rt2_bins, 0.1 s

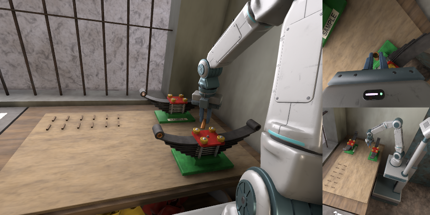R 471 -107 144, -1 -16 -99, -71 -69 12, 17. Base. Camera -32 256 462, 86 -27 -44, -25 -96 11

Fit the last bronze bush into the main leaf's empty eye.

0 127 120 131 134 137 138 237 128 128 128
